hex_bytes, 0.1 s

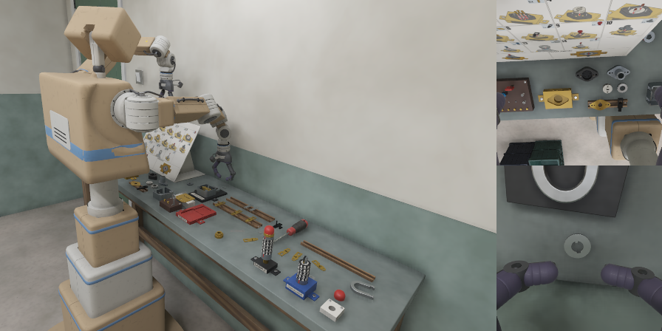R -79 526 1334, 4 100 5, -79 0 62, 33, tips 0 -25 130, 0 25 131. L -382 242 1477, 0 100 0, 72 0 -70, 126, tips 0 75 146, 0 -74 147. Base. Camera 569, 2 32 95, 100 -7 0

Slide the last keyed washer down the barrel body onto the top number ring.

8047FB843809801880BC2800800800800800800800800800800800800000800800800800800800800800800
